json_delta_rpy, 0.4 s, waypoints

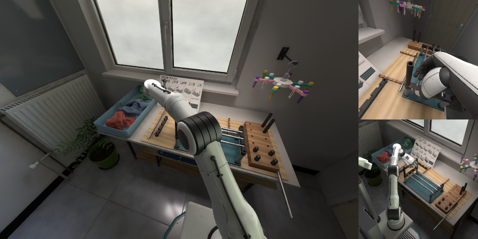R 649 342 196, 40 -5 -91, -4 -100 4, 28, tips 21 42 176, 33 91 178, 9 91 178, -14 57 92, -30 56 81. Base. Camera 21 183 730, 70 21 -68, 29 -96 0

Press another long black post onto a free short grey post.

{"arm": {"position": {"x": -13.7, "y": -48.3, "z": 1.4}, "rotation": {"roll": 0.0, "pitch": 0.4, "yaw": 0.6}, "thumb": {"thumb_x": 0.2, "thumb_y": -0.5, "thumb_z": 0.0}, "index": {"index_x": 0.0, "index_y": 0.1, "index_z": 0.0}, "middle": {"middle_x": 0.0, "middle_y": 0.1, "middle_z": 0.0}, "ring": {"ring_x": 0.0, "ring_y": -0.3, "ring_z": 2.0}, "little": {"little_x": 0.2, "little_y": -0.3, "little_z": 3.7}}, "base": {"forward": 0.1, "left": 0.0, "turn_left": 0.0}}
